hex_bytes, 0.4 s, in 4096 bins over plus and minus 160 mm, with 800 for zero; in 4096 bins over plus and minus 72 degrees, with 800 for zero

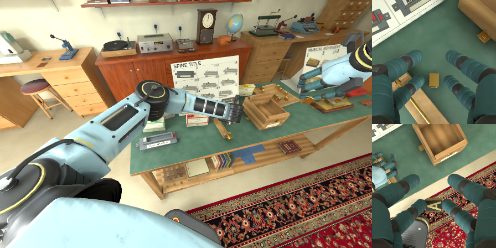R 395 231 336, 11 88 46, 97 0 -23, 32, tips 19 -24 131, 19 24 131, -19 18 131, -19 -17 131. L 243 489 488, 29 70 66, 91 1 -41, 26, tips 19 21 131, 19 -21 131, -19 -21 131, -19 21 131. Base. Head 24 49. Camera 564, 0 76 65, 100 0 0

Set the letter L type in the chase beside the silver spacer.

8007FC7FE800800800B598008008008008008008008008008008008007FE7F8804800800800C4D800800800800800800800800800800800800800800800800800
